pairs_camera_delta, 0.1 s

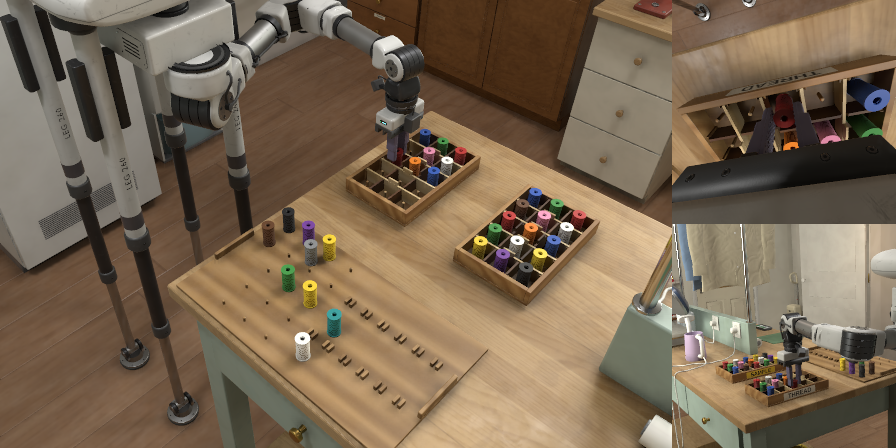R 138 -164 1516, 0 73 68, 68 -50 54, 25. Base. Camera 1874, 1 -73 -69

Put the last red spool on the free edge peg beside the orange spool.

position x=+0 y=+0 z=+0 rotation rx=+0.4 ry=+0.0 rz=+0.0 grip=+15 | base forward=+0 left=+0 turn_left=+0.0
